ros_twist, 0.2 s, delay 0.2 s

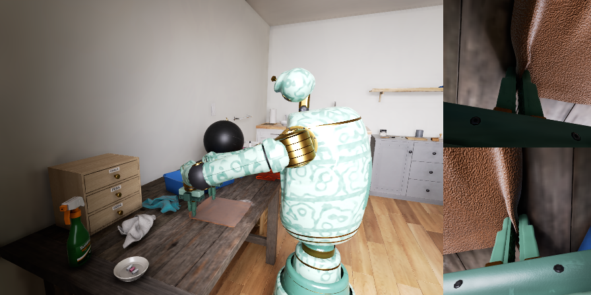R 551 -130 15, -3 -1 -100, 100 4 -3, 7. L 547 78 15, -3 -1 -100, -100 -3 3, 5. Base. Camera -25 981 539, 42 -89 -19, -91 -42 0

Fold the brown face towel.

right_twist: {linear: {x: -0.033, y: -0.002, z: 0.083}, angular: {x: 0.08, y: -0.21, z: 0.00}}
right_gripper: {position: 0.006}
left_twist: {linear: {x: -0.034, y: -0.001, z: 0.081}, angular: {x: -0.06, y: -0.23, z: -0.01}}
left_gripper: {position: 0.005}
cmd_vel: {linear: {x: 0.000, y: 0.000}, angular: {z: 0.00}}
